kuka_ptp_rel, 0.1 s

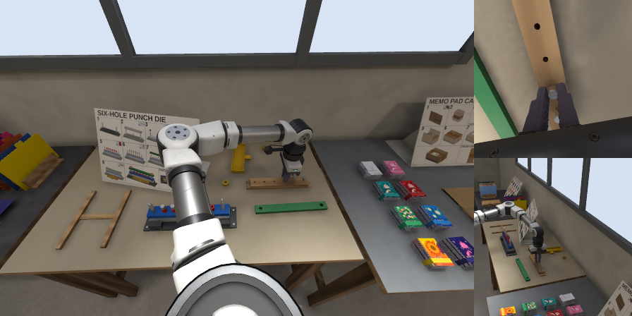R joints -26 96 98 102 86 81 14, 700 -210 51, 0 0 -100, 100 1 0, 12. Torso joints 617. Base. Camera 251 -3 611, 71 -2 -71, -3 -100 0

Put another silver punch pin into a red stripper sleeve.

PTP_REL {A1 -0.09, A2 0.44, A3 -0.54, A4 0.09, A5 -0.52, A6 0.43, A7 0.03}
GRIP(0.5)
